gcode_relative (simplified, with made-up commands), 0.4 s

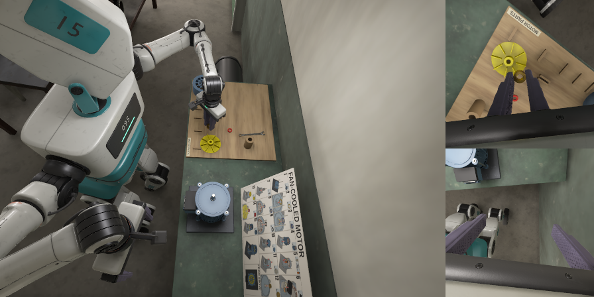R 309 -315 357, 0 0 -100, 0 -100 0, 128. L 368 232 137, 0 0 -100, -83 56 0, 23. Base. Camera 475 -338 1019, -2 47 -88, 97 22 9

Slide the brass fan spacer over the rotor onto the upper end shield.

T2 G91 G1 X23.5 Y-88.4 Z31.5 A0.0 B-0.2 C-7.1 S17.9
